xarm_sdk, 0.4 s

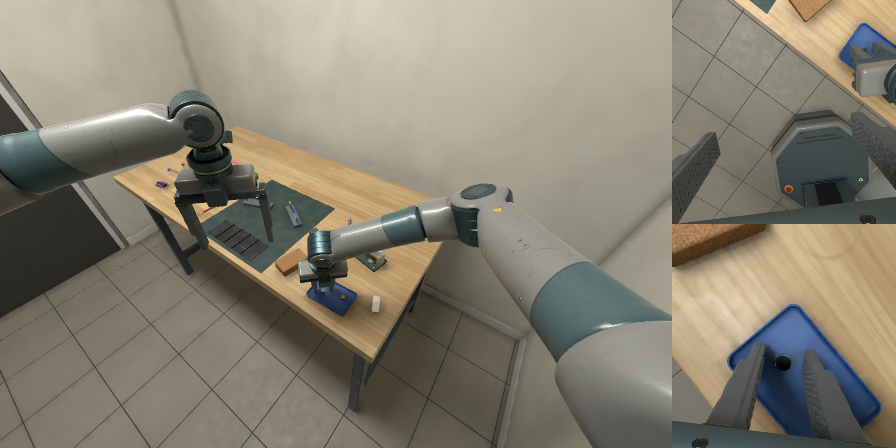R 635 -53 22, 26 0 -97, 0 -100 0, 36. L 583 131 321, 0 0 -100, 0 -100 0, 128. Camera 140 -13 741, 73 -12 -67, -16 -99 0
right.set_servo_cartesian([635.4, -53.1, 22.2, 179.8, -14.8, -0.1])
right.set_gripper_position(242)
left.set_servo_cartesian([583.2, 130.9, 321.4, -180.0, 0.1, 0.1])
left.set_gripper_position(850)

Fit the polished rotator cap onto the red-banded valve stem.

right.set_servo_cartesian([635.2, -53.5, 22.2, 179.8, -14.8, -0.1])
right.set_gripper_position(3)
left.set_servo_cartesian([583.3, 131.1, 321.3, -180.0, 0.1, 0.1])
